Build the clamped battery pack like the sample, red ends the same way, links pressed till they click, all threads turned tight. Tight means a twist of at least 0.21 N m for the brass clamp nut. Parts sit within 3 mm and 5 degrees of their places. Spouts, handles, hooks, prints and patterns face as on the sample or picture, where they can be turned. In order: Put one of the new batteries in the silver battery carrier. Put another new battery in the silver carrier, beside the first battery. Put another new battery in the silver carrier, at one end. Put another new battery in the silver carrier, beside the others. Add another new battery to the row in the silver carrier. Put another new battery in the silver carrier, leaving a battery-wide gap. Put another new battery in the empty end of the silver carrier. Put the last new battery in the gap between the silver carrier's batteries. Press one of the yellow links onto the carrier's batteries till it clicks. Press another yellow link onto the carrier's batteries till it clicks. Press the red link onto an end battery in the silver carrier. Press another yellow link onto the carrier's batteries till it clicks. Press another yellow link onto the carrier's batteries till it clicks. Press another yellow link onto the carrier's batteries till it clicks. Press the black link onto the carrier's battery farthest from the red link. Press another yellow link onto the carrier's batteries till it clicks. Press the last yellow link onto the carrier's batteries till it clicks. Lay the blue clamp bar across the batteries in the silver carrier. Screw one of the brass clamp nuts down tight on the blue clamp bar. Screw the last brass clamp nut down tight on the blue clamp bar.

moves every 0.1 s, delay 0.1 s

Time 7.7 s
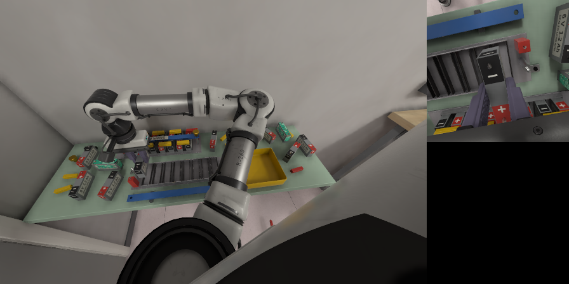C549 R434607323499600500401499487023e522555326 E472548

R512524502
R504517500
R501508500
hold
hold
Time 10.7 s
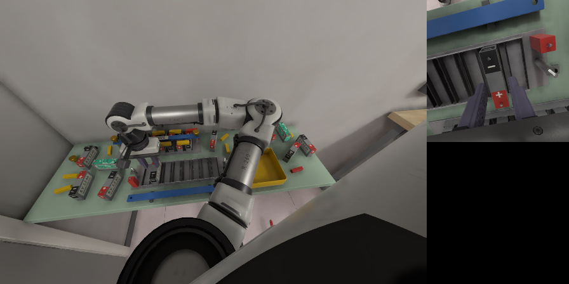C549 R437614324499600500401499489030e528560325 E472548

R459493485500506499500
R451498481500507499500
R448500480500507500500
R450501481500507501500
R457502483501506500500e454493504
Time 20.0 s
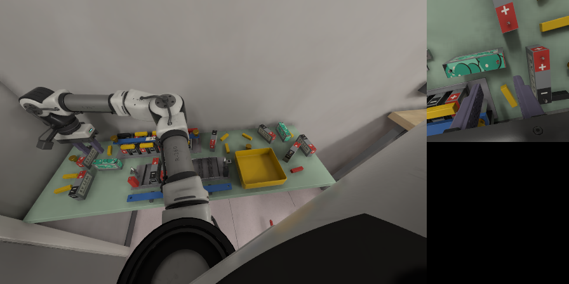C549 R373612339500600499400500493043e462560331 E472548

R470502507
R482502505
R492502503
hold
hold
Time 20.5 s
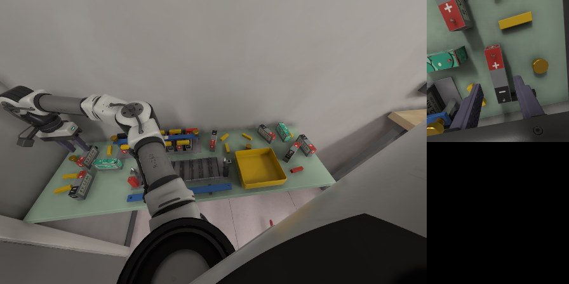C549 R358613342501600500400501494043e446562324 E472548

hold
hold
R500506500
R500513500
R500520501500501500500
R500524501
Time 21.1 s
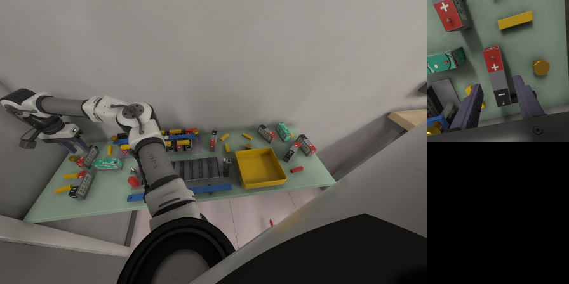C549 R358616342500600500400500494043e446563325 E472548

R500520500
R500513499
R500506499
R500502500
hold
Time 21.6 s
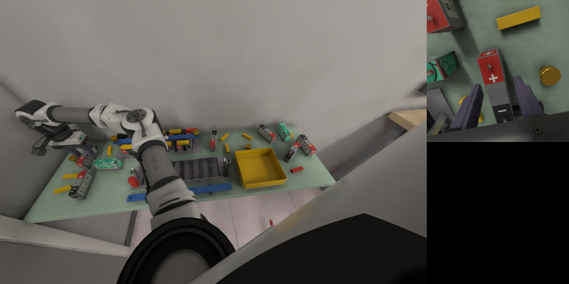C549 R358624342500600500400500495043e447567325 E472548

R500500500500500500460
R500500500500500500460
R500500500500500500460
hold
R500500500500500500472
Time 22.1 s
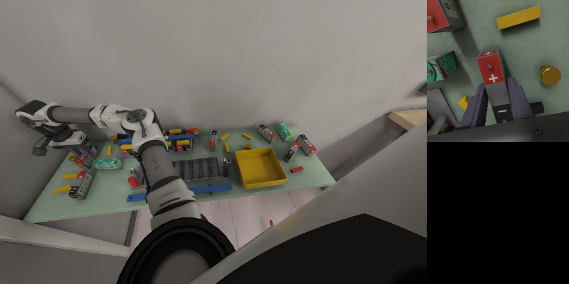C549 R358624342500600500400500495024e447567325 E472548

hold
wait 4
R500491500
R502481500
R508466498
R518455495
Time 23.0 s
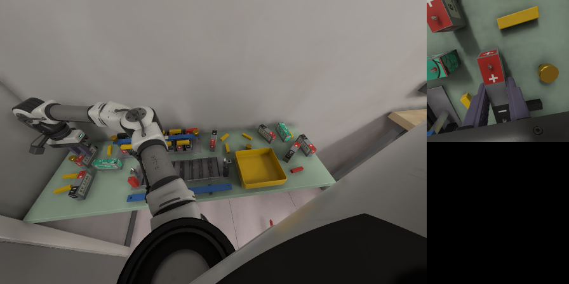C549 R359621342500600500400500495023e447566325 E472548

R534457491500499500500
R548466487
R558478486499499500500
R562486484499499500500
R563493483499498500500
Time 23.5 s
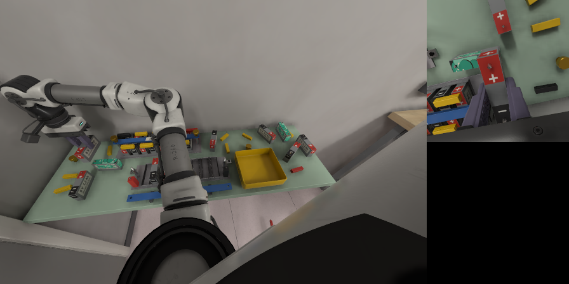C549 R378603337500600501400500493023e468555331 E472548

R563496483
R563498483
R562500483499499499500
R557505485499498500500
R549512487
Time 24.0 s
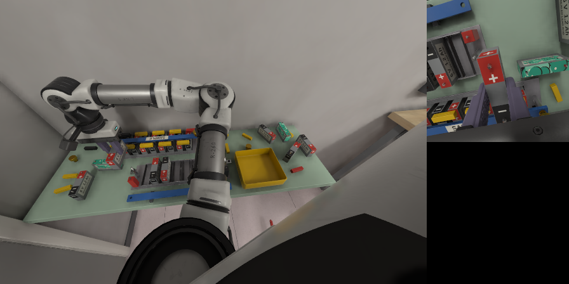C549 R412601328500600501400500491023e501553332 E472548

R535523490
R522530493
R511526496
R504517498500499500500
R501508500
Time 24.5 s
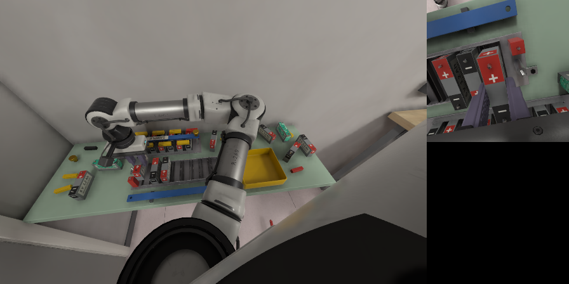C549 R428612323500600500401500490023e518559329 E472548

hold
hold
hold
hold
R499506500
R499513499
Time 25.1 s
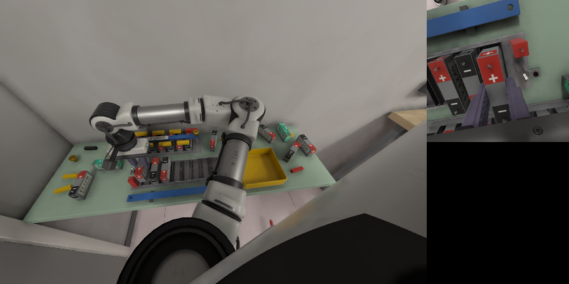C549 R428615323500600500401500489023e518561329 E472548

R499516499
R500515499
R501512499
R500509500
hold
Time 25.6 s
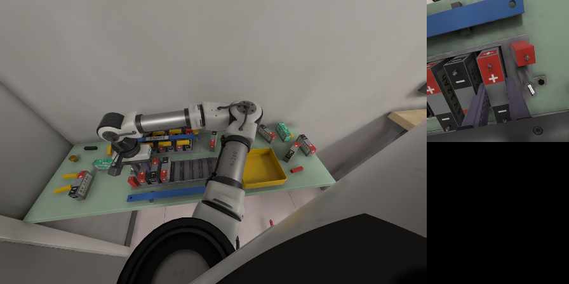C549 R428623323500600500401500489023e518564330 E472548

hold
R500501500500500500510
R500501500500500500507
hold
hold
hold
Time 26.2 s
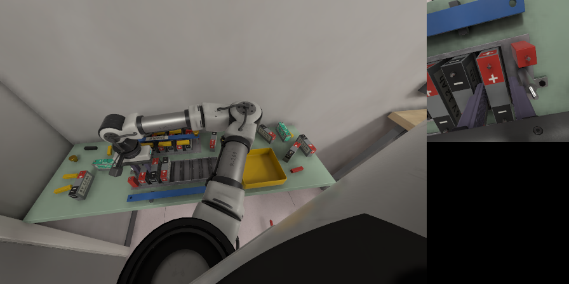C549 R428624323500600500401500489030e518565330 E472548

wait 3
R500491500
R500481500
R500473500e500492499
R498471500e498489499
R490479499e490490502
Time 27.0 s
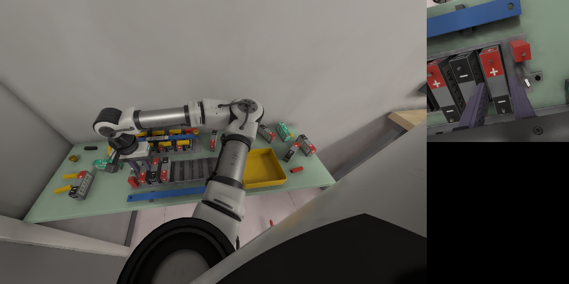C549 R428617323500600500401500489030e518562329 E472548

R480490496
R463498491
R449500487500499500513
R440500486
R437500485501499500500
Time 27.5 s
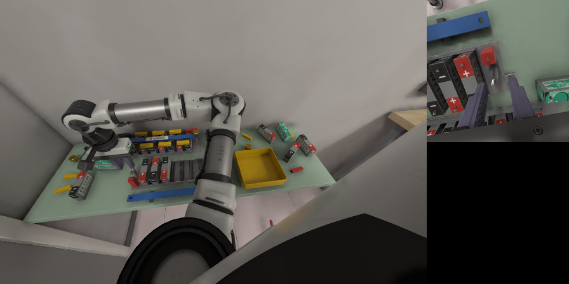C549 R413612319500600500401500488030e502559333 E472548

R437501485500498500500
R438502485500498500500
R445503487
R455503489
R469504493501499501500
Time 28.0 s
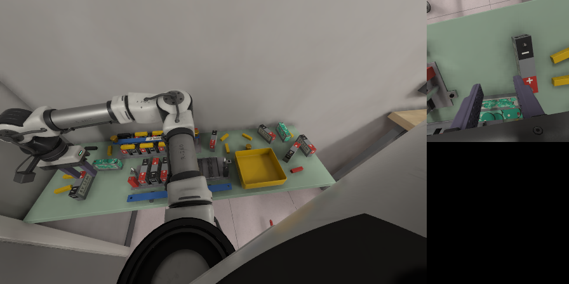C549 R381612312501600500401500486043e468558332 E472548

R482504496
R492502499
hold
hold
hold
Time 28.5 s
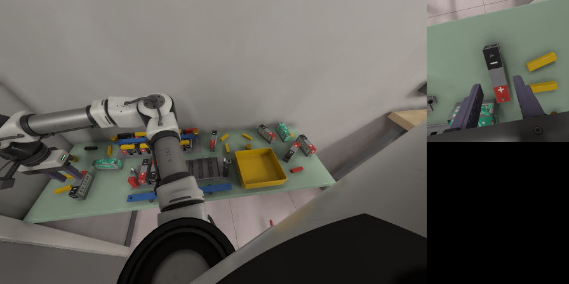C549 R371613310500600500401500485043e459559329 E472548

hold
R500507500
R500514499
R500521499
R500524500
R500520500
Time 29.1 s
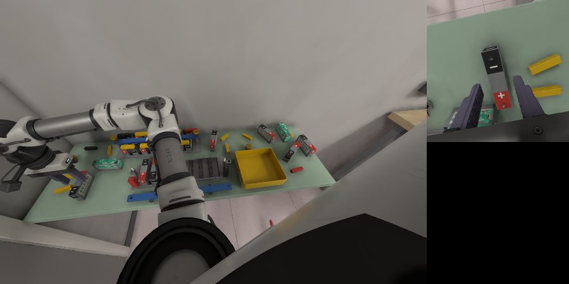C549 R371619310500600500401500485043e459561330 E472548

R500513500
R500506500
hold
hold
R500500500499500500460
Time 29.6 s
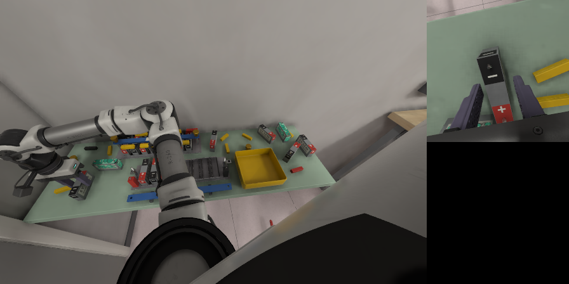C549 R371625310500600500401500485043e459564330 E472548

R500500500499500500460
R500500500500500500460
hold
R500500500500500500468
hold
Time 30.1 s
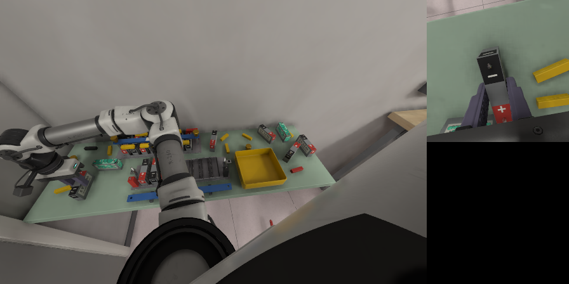C549 R371625310500600500401500485024e459565330 E472548

hold
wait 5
R500491500
R502480500
R511466502
R522457505
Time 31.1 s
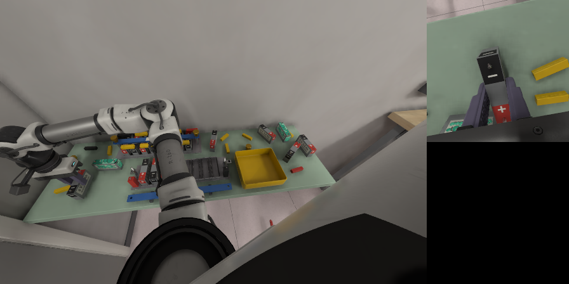C549 R372621310500600500401500485023e460563330 E472548

R538459508
R551468510500501499500
R560478512
R563486513499501500500
R565492513499501500500
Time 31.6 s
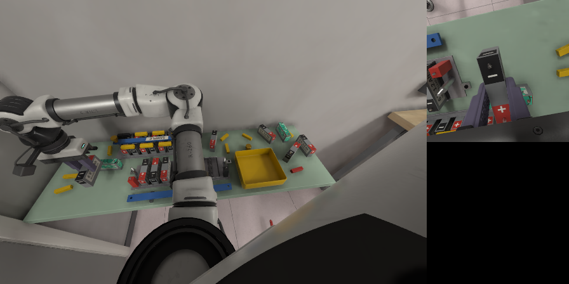C549 R393604314500600500401500486023e481553333 E472548

R565496513
R565499513
R565500513500501500500
R565502513
R564505513
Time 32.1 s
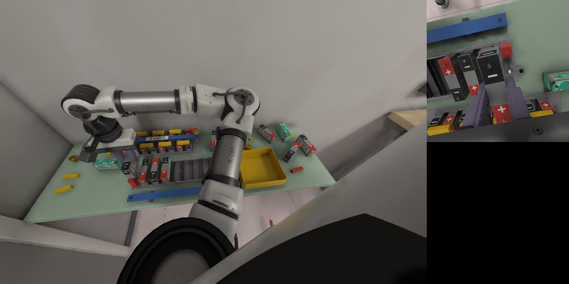C549 R428602321499600500401499487023e517556328 E472548

R559510511499501499500
R552514510
R536520507500501500500
R520524503
R507522501
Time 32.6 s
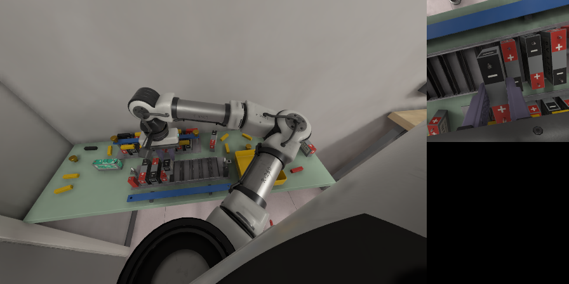C549 R456608326500600500401500489023e544565315 E472548

R502516501
R500508500
hold
hold
hold
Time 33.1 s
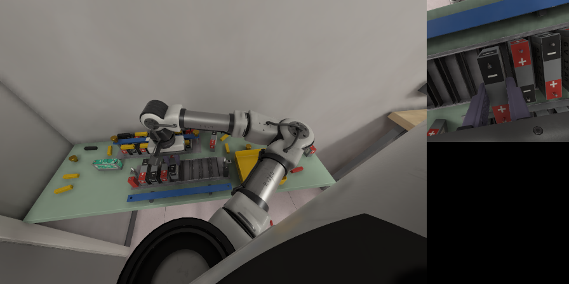C549 R458616326500600500401500489023e547569313 E472548

hold
R500506501
R500512501
R501515500501500500500
R501515499
R500512499
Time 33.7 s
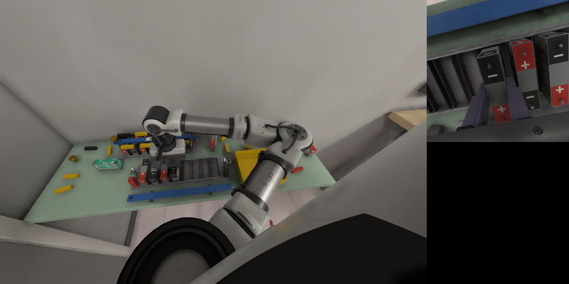C549 R458621326500600501401500489023e547571313 E472548

R499509500e499509501
hold
R500500500
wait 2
R500501500500500500510
R500501500500500500507
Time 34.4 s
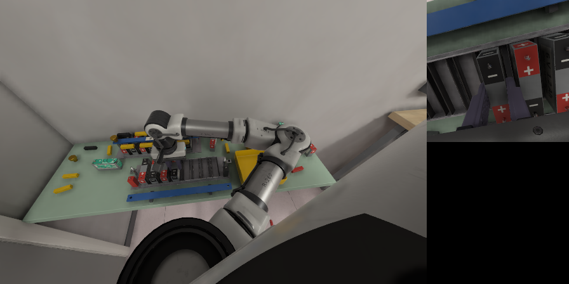C549 R458624326500600501401500489023e547573313 E472548

hold
hold
hold
hold
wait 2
R500492500
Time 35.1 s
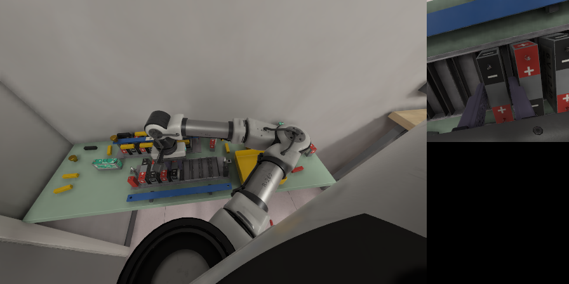C549 R458624326500600501401500489030e547573313 E472548

R500484500
R501475502
R504470505500501500500
R514472514500503500500
R524479525499505500513e515486485
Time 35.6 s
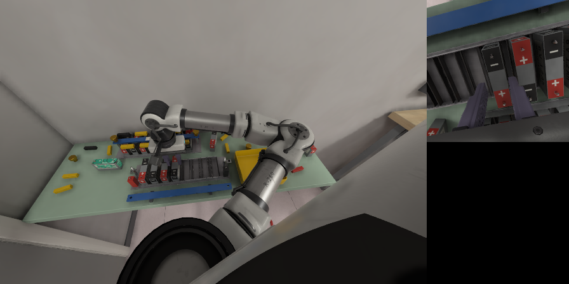C549 R459614327500600501401500490030e547568313 E472548

R533487534499506500500e519490481
R538492539500507500500e517496482
R540497542500508500500e515500484
R541500542500508500500e511486484
R541503542500508499500e509487487
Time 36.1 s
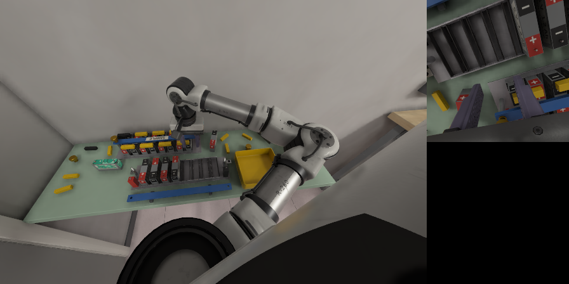C549 R476608345499600500400499501043e555565304 E472548

R539504540500507499500e505495493
R532508534500506499500
R525511526501505499500
R515513516501503500500
R507511508
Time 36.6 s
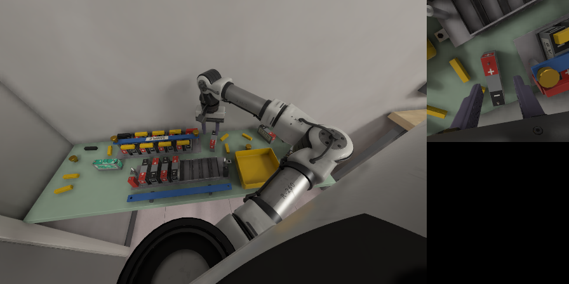C549 R495611364500600500401500514043e558563301 E472548

R502507503
hold
hold
hold
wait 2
R500505499
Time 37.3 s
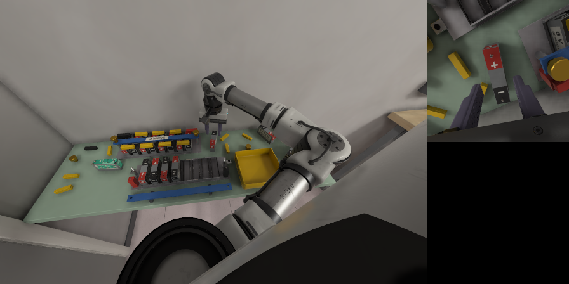C549 R497614366500600500401500514043e558565301 E472548

R500512499
R500520500500501500500
R500524500
R500520500
R500512500
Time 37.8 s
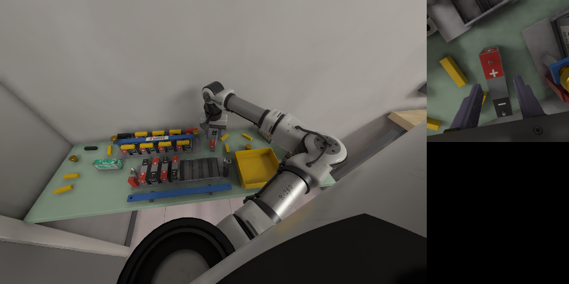C549 R497623366500600500401500515043e559569301 E472548

R500506500
hold
hold
R500500499500500500460
R500500499500500500460
R500500500500500500460
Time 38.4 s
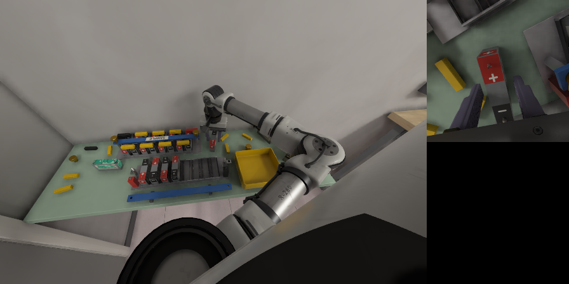C549 R497625366500600500401500515043e559570301 E472548

hold
hold
R500500500500500500470
hold
hold
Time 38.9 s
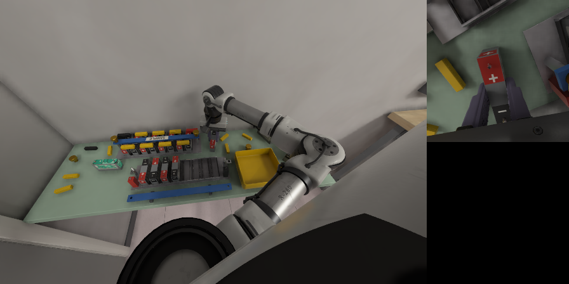C549 R497625366500600500401500515023e559570301 E472548

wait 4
R500491500
R499480499
R495465495500499500500
R490454487500497500500
R481456474500495500500
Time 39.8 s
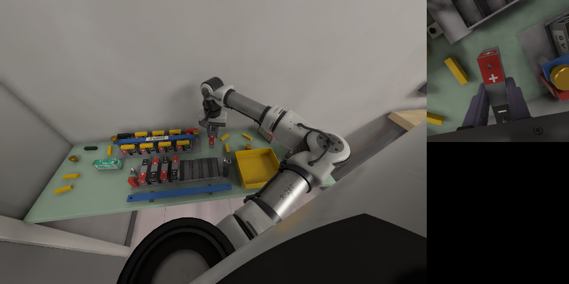C549 R496615364500600500401500514023e559566300 E472548

R473467463500493500500
R467481455500491500500
R464492451499490500500
R463503449499490500500
R465511452499491500500
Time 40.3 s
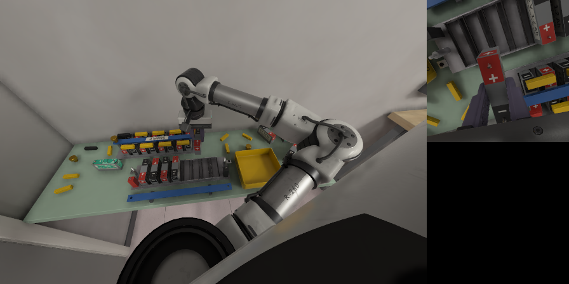C549 R479603343500600500400500499023e558558299 E472548

R472521461499493501500
R480527473500495501500
R489525485
R496517494
R499508498
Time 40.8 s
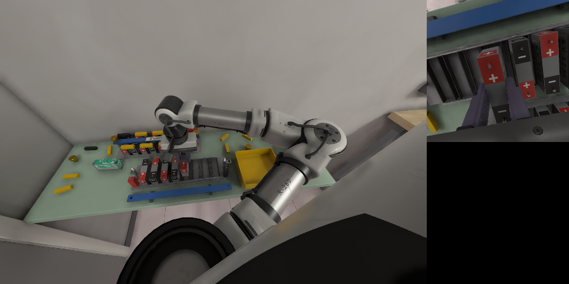C549 R468614327500600500401500490023e555561304 E472548

hold
R500499500500499500500
hold
hold
R500506500
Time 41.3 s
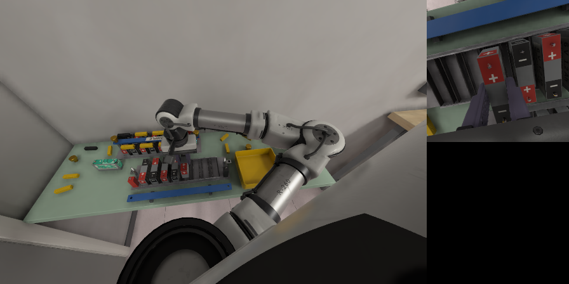C549 R468616327500600500401500489023e555562304 E472548

R500513501
R500516501
R500515500
R500512499
R500508500
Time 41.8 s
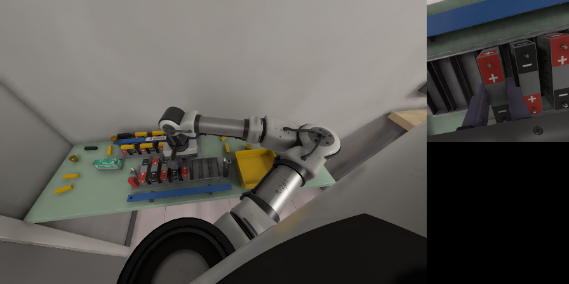C549 R468623328500600500401500489023e555565304 E472548

R500504500
hold
hold
R500501500500500500510
R500501500500500500507
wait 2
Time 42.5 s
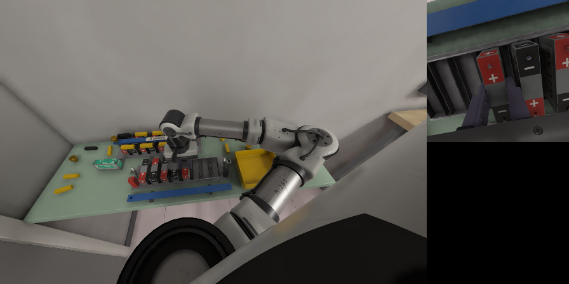C549 R468625328500600500401500489023e555567305 E472548

hold
hold
hold
hold
R500491500
R500482500
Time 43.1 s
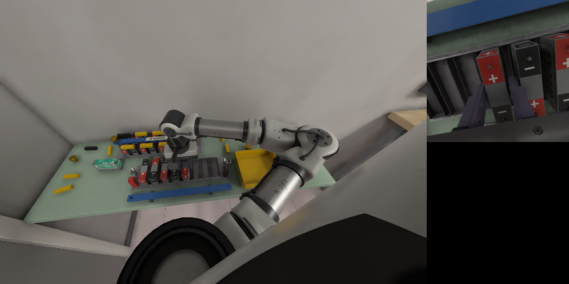C549 R468625328500600500401500489030e555567305 E472548

R502477500500501500500
R505477501500504500500
R516482504500511500500
R527488507500517500500
R536493509500523500500
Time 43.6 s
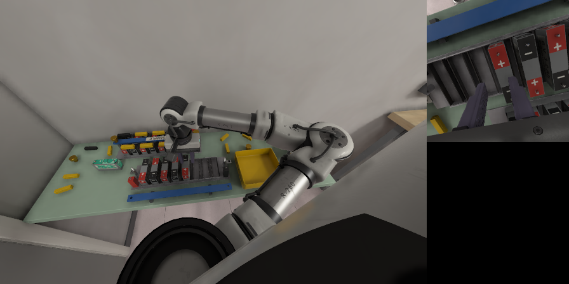C549 R473614328500600500400500500030e557561301 E472548

R541496510500527500500
R543498510500528500500
R543499510500528500513
R543500510500528499500
R544501510500528499500
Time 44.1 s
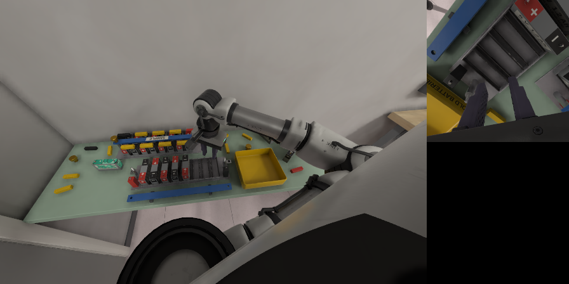C549 R495612334499600500412499548030e568561283 E472548

R544501510500528499500
R543500510500528500500
R543500510500527500500
R543500510500527499500
R543500509500528499500
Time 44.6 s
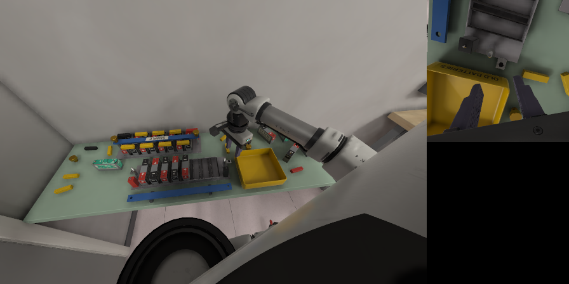C549 R519612339500600500447500585043e574560269 E472548

R543500509500528499500
R544500510500528500500
R544501510500528500500
R543501510500528499500
R543500510500527499500
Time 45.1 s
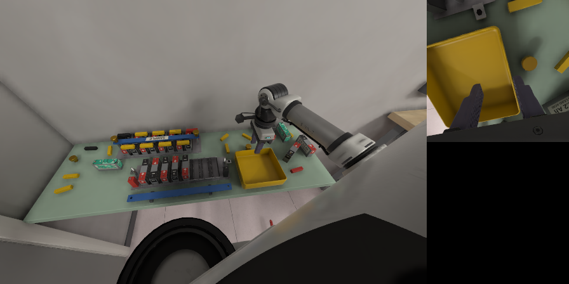C549 R542612344499600500498500600043e575559261 E472548

R543500510500527499500
R543501510500528499500
R543500510500528499500
R543500510500528499500
R543501510500528499500
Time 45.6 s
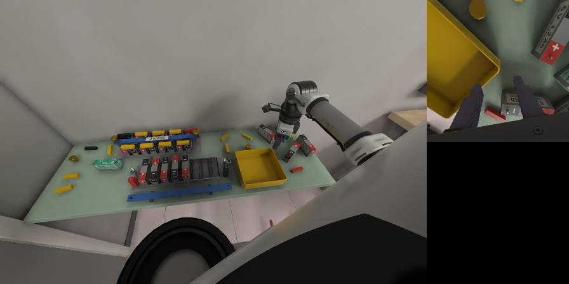C549 R566612349500600499548501588043e575558260 E472548

R543501510501527499500
R543501509501527499500
R543501509500528499500
R543501510500528499500
R542502510500527499500
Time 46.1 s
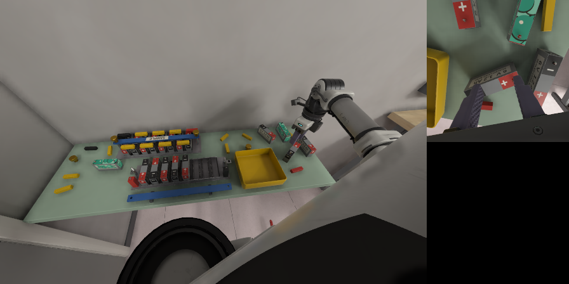C549 R589612354500600500585500552043e574559265 E472548

R537502509500523499500
R530503507500519499500
R520503505500513499500
R512502503500508499500
R505501502
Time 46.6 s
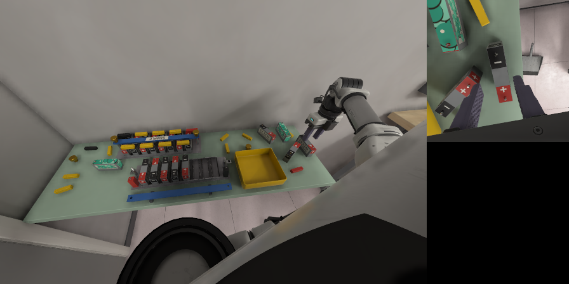C549 R605614358500600500598500519043e572561274 E472548

R502501500501501500500
hold
R500500500500500500500
hold
hold
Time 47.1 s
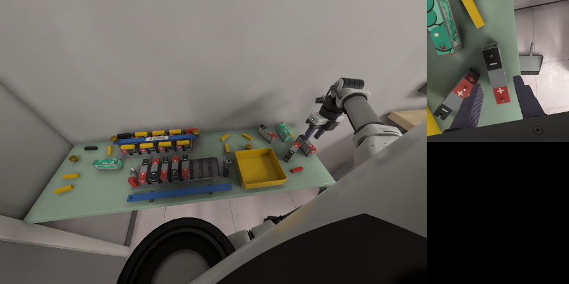C549 R606614358500600500599500517043e572561275 E472548

hold
R500505500
R500512500
R500520500
R499524500
R499520500
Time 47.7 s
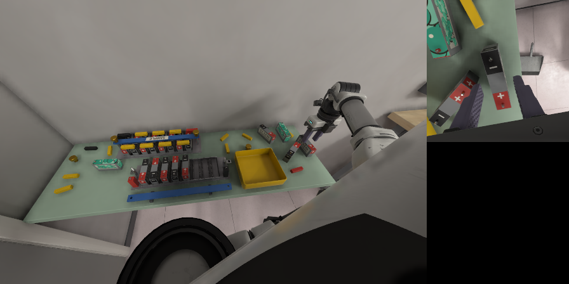C549 R606619358500600500599500517043e572563275 E472548

R500512500
R500506499
hold
hold
R500500501500500500460
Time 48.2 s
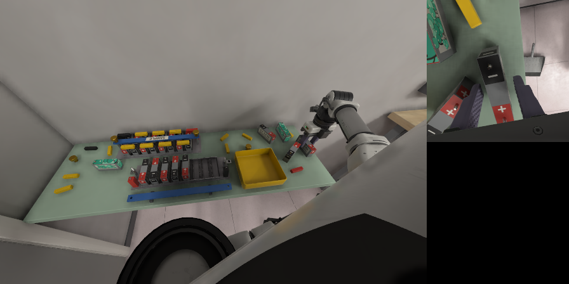C549 R606625358500600500599500517043e573566274 E472548

R500500501500500500460
R500500500500500500460
R500500500500500500465
hold
hold
